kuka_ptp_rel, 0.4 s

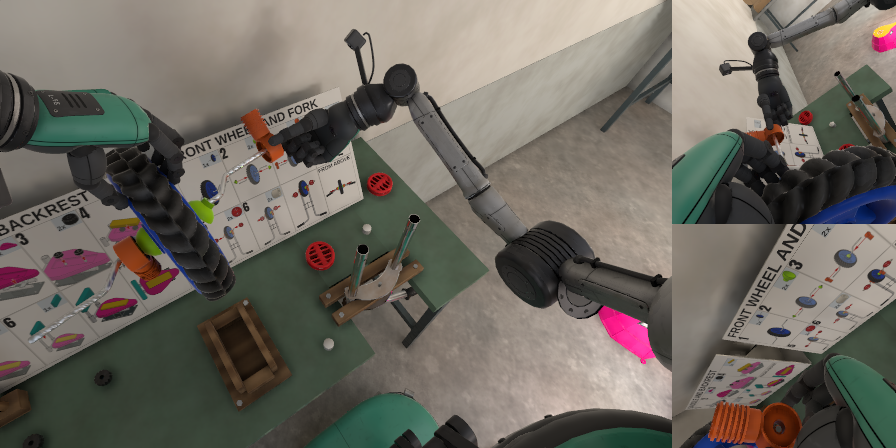R joints 35 12 -7 77 66 -81 90, 588 -75 366, 6 100 1, 44 -2 -90, 22, tips 14 21 124, 14 72 125, 7 45 63, -10 43 56, -22 42 51. L joints 91 45 -78 85 112 -72 -45, 517 121 468, 7 0 -100, -13 99 -1, 44, tips 15 -17 125, 21 -76 126, 4 -76 125, -12 -75 122, -28 -71 109. Torso joints 396. Base. Camera 192 106 804, 42 -34 -84, -57 -82 5

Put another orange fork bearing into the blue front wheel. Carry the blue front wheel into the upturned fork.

R: PTP_REL {A1 -3.63, A2 -0.32, A3 -0.93, A4 3.93, A5 0.54, A6 5.04, A7 3.81}
R: GRIP(6.5)
L: PTP_REL {A1 -0.08, A2 0.10, A3 -0.02, A4 0.15, A5 -0.03, A6 0.09, A7 0.01}
L: GRIP(29.3)
